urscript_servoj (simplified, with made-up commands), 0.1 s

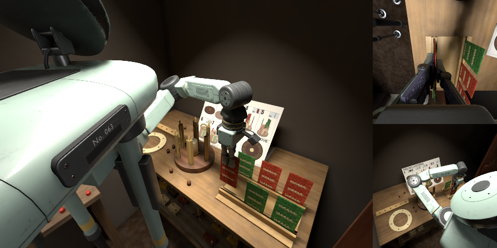R joints 12 104 68 123 66 99 -19, 309 -359 201, 0 0 -100, 86 -51 0, 3. Torso joints 612. Base. Camera -148 -327 631, 83 21 -52, 20 -98 -7
servoj([0.2130, 1.8230, 1.1949, 2.1404, 1.1548, 1.7349, -0.3288])
rq_move(249)
set_torso([0.612])
set_base([0.000, 0.000, 0.0000])

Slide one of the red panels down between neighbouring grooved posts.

servoj([0.1040, 1.8478, 1.0848, 2.1533, 1.0610, 1.8011, -0.2788])
rq_move(255)
set_base([0.000, 0.000, -0.0001])
